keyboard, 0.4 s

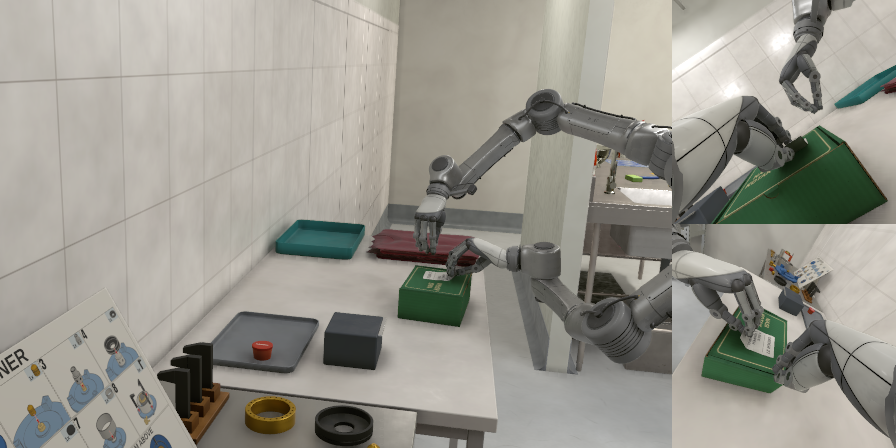R 279 499 1850, 0 99 -11, -51 -9 -86, 0, tips 18 45 134, 26 55 136, 6 54 135, -11 56 132. L 325 525 1745, -67 69 26, 65 72 -25, 0, tips 17 -43 133, 25 -56 135, 7 -53 135, -11 -48 130. Base. Camera 626, 1 23 97, 100 -4 0

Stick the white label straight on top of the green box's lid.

R> a4 f2 s13 L> thumb -1 0 0
